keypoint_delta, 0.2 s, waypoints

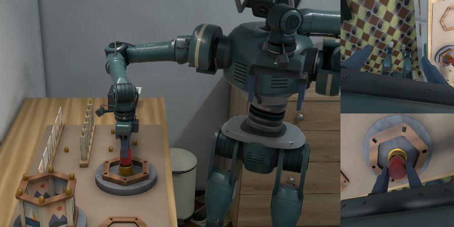R -131 818 1467, 0 100 0, 4 0 100, 36. L 272 495 1159, 0 100 0, -93 0 38, 110. Base. Camera 934, 1 42 91, 100 -2 0

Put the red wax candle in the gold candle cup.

R500503499500500506500500497 L500500500 B500500500
